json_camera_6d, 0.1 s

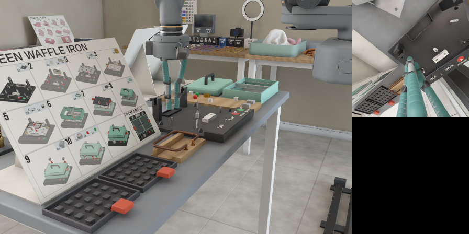R -13 -38 1030, 0 95 31, 48 -27 83, 14. Base. Camera 355, 0 -95 -31
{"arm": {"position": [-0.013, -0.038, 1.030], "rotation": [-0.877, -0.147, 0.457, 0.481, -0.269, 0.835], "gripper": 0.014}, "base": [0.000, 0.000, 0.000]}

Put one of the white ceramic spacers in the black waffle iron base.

{"arm": {"position": [-0.013, -0.035, 1.031], "rotation": [-0.877, -0.150, 0.457, 0.481, -0.267, 0.835], "gripper": 0.008}, "base": [0.000, 0.000, 0.000]}
